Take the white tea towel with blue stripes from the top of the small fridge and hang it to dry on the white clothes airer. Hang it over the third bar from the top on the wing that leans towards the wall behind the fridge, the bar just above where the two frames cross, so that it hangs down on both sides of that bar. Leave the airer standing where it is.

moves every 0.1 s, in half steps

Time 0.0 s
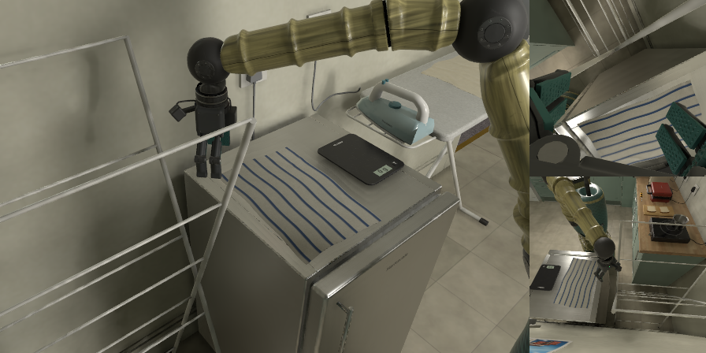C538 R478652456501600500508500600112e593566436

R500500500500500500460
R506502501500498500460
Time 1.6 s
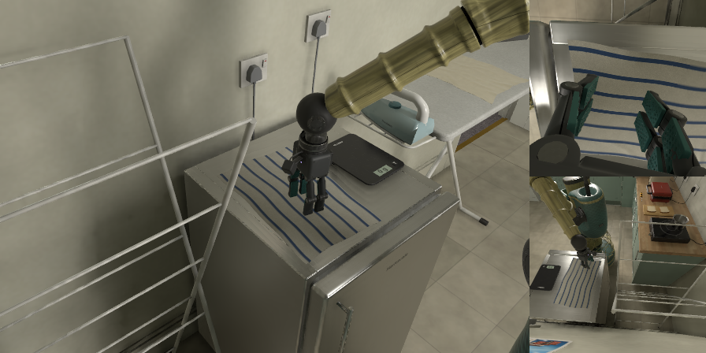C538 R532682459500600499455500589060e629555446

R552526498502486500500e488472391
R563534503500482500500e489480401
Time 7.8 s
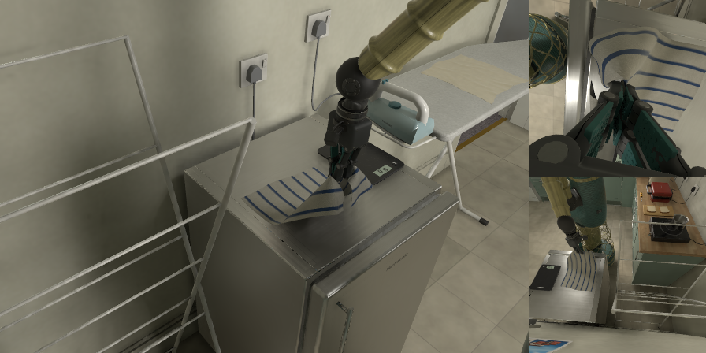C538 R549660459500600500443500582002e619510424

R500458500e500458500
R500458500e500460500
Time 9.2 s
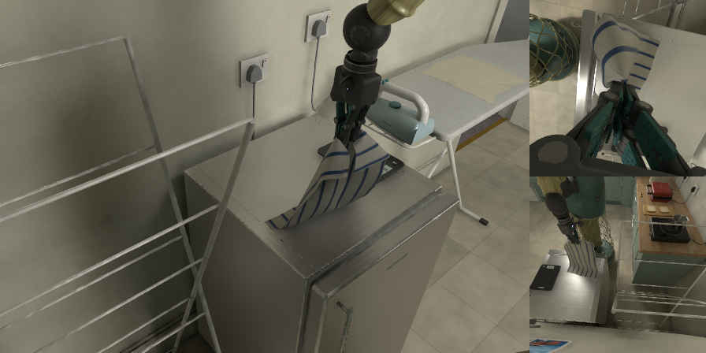C538 R549635459500600500443500582002e617484424

hold
hold
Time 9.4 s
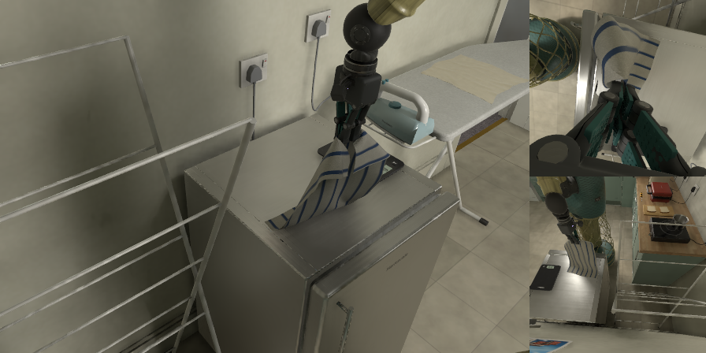C538 R549635459500600500443500582002e617484424

hold
hold
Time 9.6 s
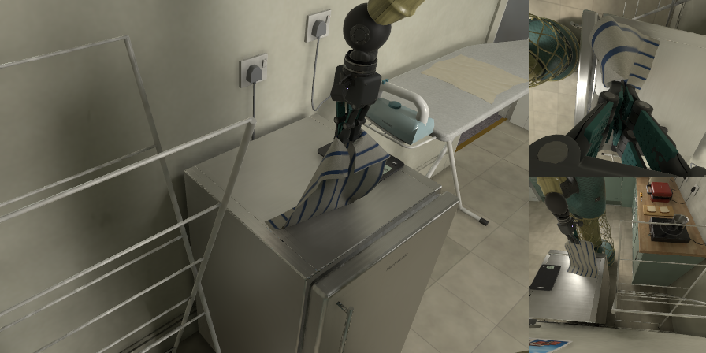C538 R549635459500600500443500582002e617484424

hold
hold
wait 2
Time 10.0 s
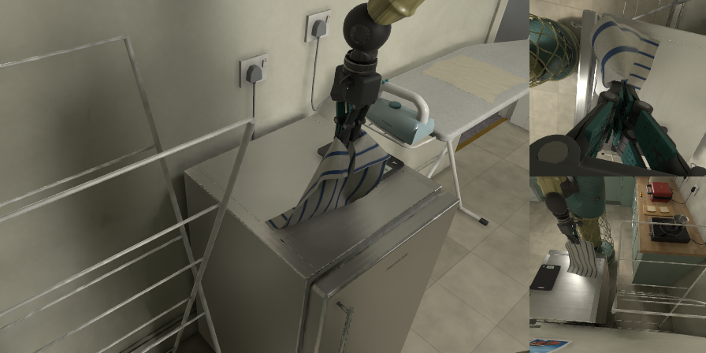C538 R549635459500600500443500582002e617484424

R484500504502498502500
R465500508505498506500
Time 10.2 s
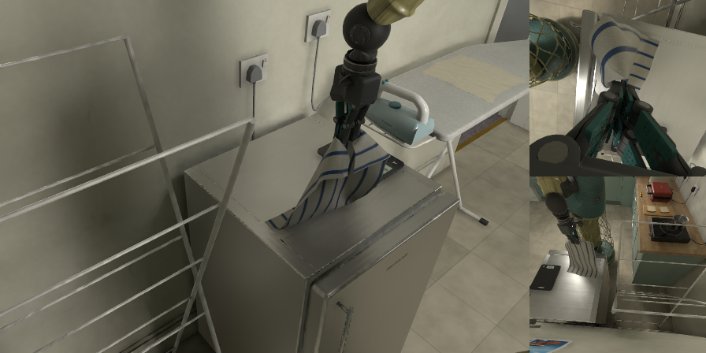C538 R548635459499600500443499582002e617484424

R433502514507496509500
R409504518509496511500
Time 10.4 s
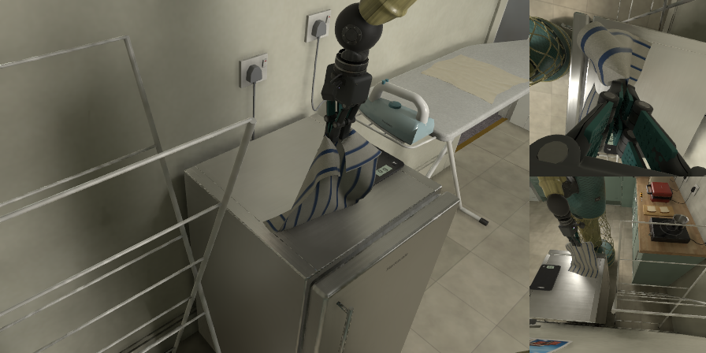C538 R542635461496600503442496581002e613485424

R396506524512494515500
R392506524512494517500
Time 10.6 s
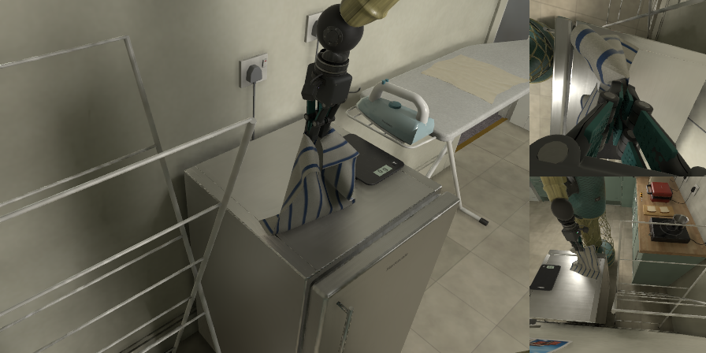C538 R530636463492599507440490580002e607488424

R390504524512494517500
R388504525512494517500
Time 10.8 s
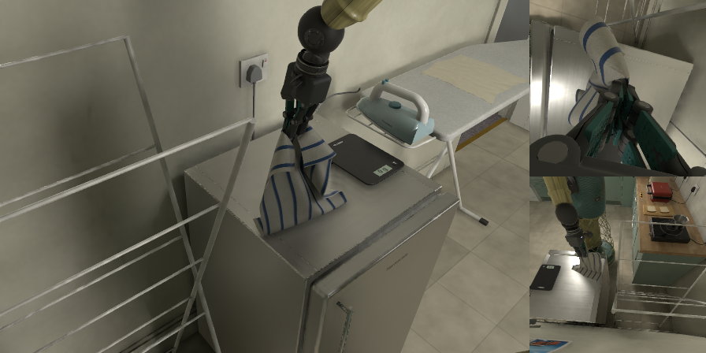C538 R518637466486598510440483578002e600491425

R390504522512492519500
R389504518510492519500e443532498
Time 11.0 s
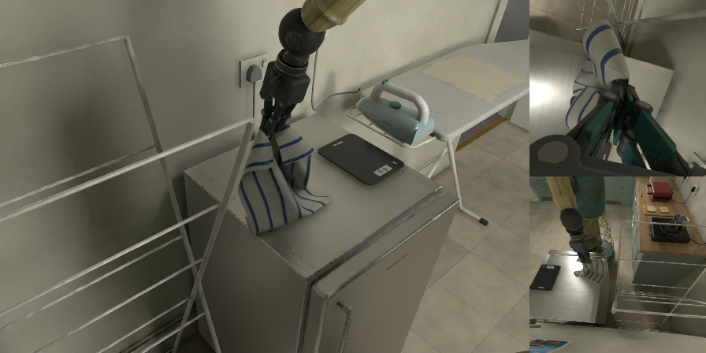C538 R506638469480597514439476575002e594495425

R395506500506494519500e450530502
R401508477500494518500e459528513
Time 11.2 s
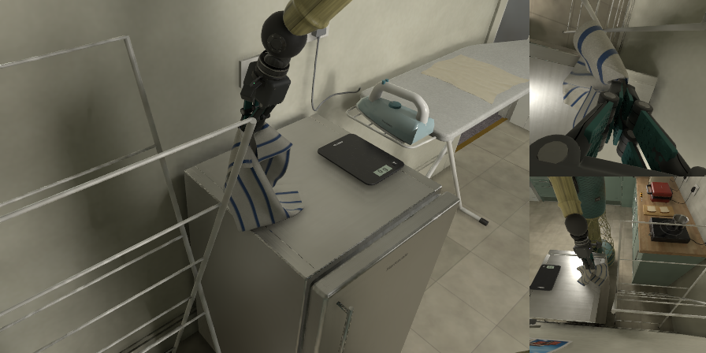C538 R495638470474595516439471573002e588498425

R408510452494492519500
R410510436488492521500
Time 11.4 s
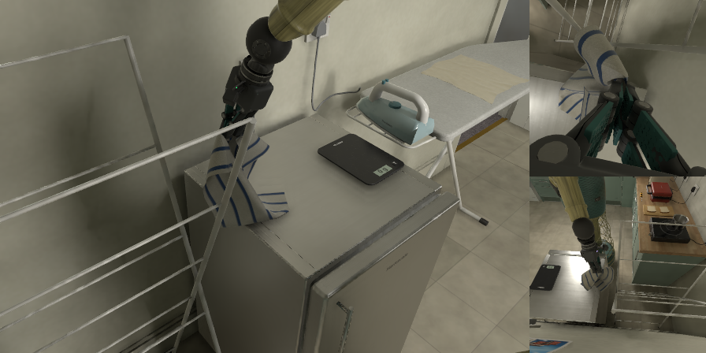C538 R485640465467594513438468572002e584501427

R413510427486492522500
R415512425484492520500
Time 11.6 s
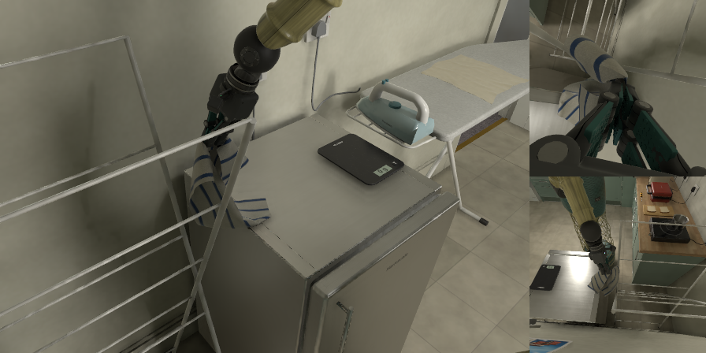C538 R475641457460591508439467572002e581504430

R415514427484492518500
R418518431486492516500
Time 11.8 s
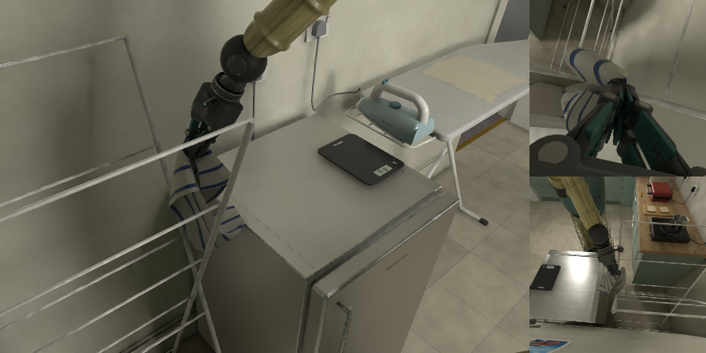C538 R468642451456590503439467572002e578507435

R420522433487494512500
R422528432487496508500
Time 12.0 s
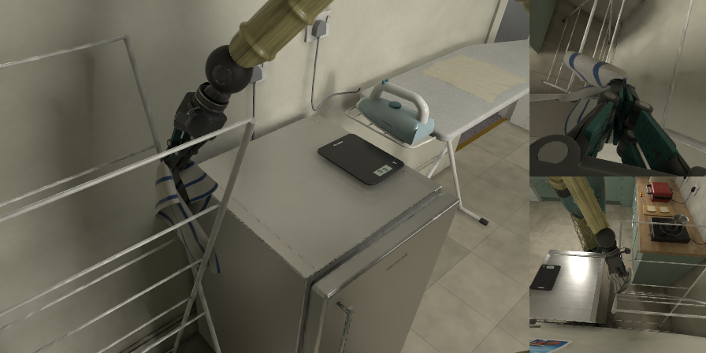C538 R457645442451587497439468572002e573512437

R424530434487496506500
R427532438487496506500
